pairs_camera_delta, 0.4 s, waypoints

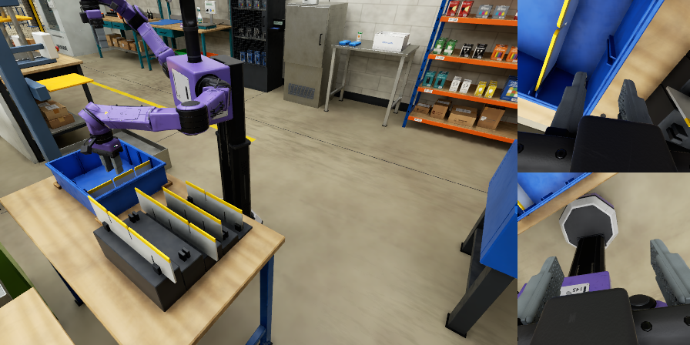R -667 -551 1172, 1 82 57, -57 -47 68, 94. L -537 -14 1026, 0 82 58, 94 20 -28, 36. Base. Camera 763, -1 -82 -57

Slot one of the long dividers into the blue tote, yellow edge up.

R: position x=+0 y=+0 z=+0 | L: position x=+59 y=+33 z=-116 rotation rx=-0.2 ry=-21.5 rz=-15.4 | base forward=+0 left=+0 turn_left=+0.0
